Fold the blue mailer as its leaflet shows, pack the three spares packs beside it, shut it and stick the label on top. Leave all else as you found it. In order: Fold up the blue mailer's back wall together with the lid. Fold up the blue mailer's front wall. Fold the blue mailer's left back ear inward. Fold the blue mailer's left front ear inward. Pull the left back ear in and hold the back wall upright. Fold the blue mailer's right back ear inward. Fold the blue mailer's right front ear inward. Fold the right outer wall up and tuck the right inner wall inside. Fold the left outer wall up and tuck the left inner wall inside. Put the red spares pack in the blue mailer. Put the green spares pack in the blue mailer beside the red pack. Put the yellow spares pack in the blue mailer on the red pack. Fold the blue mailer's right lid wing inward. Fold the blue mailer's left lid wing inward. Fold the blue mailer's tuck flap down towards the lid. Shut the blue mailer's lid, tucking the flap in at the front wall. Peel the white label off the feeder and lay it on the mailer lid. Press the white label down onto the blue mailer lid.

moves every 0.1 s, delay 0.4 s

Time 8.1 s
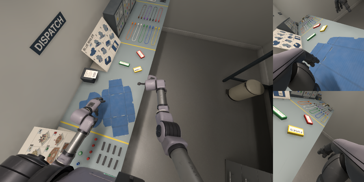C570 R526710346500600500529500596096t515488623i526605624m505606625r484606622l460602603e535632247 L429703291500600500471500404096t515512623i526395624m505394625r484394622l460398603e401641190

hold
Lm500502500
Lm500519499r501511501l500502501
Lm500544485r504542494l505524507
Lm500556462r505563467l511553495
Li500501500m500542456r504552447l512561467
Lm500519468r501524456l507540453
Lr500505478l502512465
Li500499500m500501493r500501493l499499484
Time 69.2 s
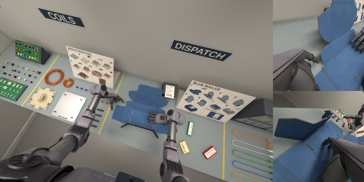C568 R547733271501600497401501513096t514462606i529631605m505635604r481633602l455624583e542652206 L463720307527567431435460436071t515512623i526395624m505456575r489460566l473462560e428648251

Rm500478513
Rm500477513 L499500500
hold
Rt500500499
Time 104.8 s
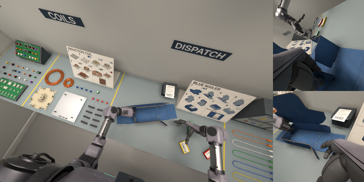C568 R576696251442567455479542589096t515478619i527617619m505563602r487568607l463587604e584642175 L491723292533586539407523529000t515458623i521446625m505446624r488457556l472460551e439652211

R494502504501496500500l500500498
R484504513504489498500
R475505520507484497500
R473506521507483497500
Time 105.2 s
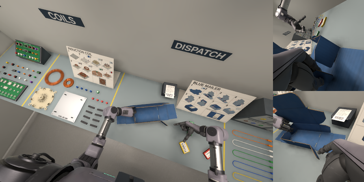C568 R576696251442567455479542589072t515487623i526605625m505544575r489540570l473537561e584642175 L491723292533586539407523529000t515458623i521446625m505446624r488457556l472460551e439652211

R473506520507482496500
R473506520507482496500
R473506519507483496500
R474507519506483497500
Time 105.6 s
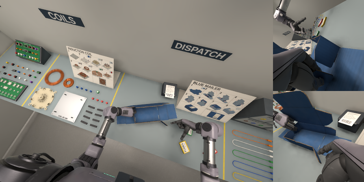C568 R569698256451572451466536587072t515487623i526605625m505544574r489540566l473538560e572649186 L491723292533586539407523529000t515458624i521446625m505446624r488457556l472460551e439652211

R479511515505486497500
R486519509504490498500
R493528502502495499500
R497533500501498499500
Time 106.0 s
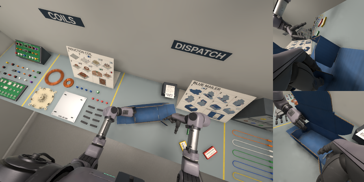C568 R559701264469579448446530579072t515487623i526605625m505544574r489540566l473537560e555652200 L491723292533586539407523529000t515458624i521446625m505446624r488457556l472460551e439652211

R499527494
R498514485500502500500
R495503479500504500500 Lt505473486
R491500479501506500500
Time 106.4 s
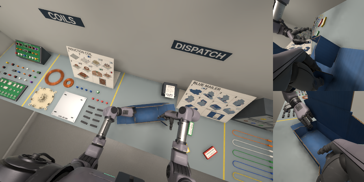C568 R554711267477582448437528572072t515487623i526605625m505544574r489540566l473537560e550652205 L491723292533586539407523529000t515458624i521446625m505446624r488457556l472460551e439652211

R487500481500507500500
R486500481500507500500
R486500483500507500500
R486500484500507500500
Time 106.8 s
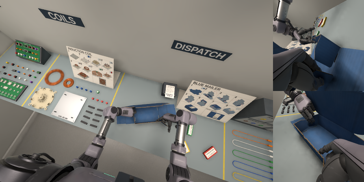C568 R552716261475582449440528575073t515487623i526606624m505544574r489540566l473537560e548653197 L491723292533586539407523529000t515458623i521446625m505446624r488457556l472460551e439652211

R486500486499506500500
R486500486499506500500i500498500
R489490491500504500500
R496472499i500499500
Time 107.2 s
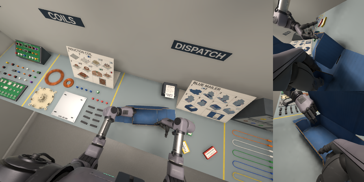C568 R545716253470583453449528581072t515487623i526606624m505544574r489540566l473537560e542653186 L491723291533586539407523529000t515458623i521447625m505446624r488457556l472460551e439652211

R500463505502501500500
R499467507505502501500i500501500
R494477506509504503500
R491488506513507504500
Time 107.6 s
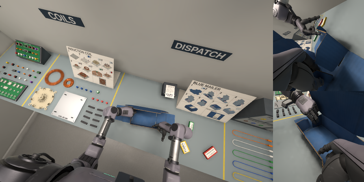C568 R541713249467583454454528584071t515487623i526604625m505544574r489540566l473537560e537652180 L491723291533586539407523529000t515458623i521447625m505446624r488457556l472460551e439652211

R490496505515508504500
R489498505517508504500
R489498505518508503500
R489499505517509503500
